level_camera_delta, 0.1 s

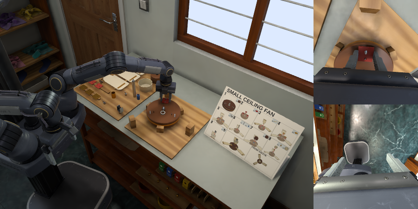R -345 801 603, 0 100 0, -39 0 -92, 110. L 44 1107 1193, 0 100 0, 98 0 -18, 39. Base. Camera 1201, -1 69 72, 100 1 0

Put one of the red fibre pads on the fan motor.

R500500500500500500500 L499506500500500500515 B500500500
